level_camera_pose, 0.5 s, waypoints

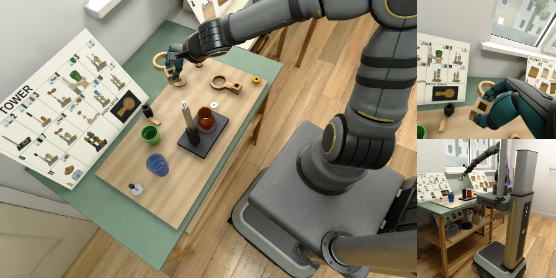R -145 505 463, -44 88 -18, -37 0 93, 31, tips 12 19 104, 18 58 106, 4 69 105. Base. Camera 1486, -7 90 43, 100 8 0
R464626366456588482463500593031t500500500i500500500m500500500 B500500500

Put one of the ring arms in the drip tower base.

R471612348454588514530500595014t503520495i499481495m500497500
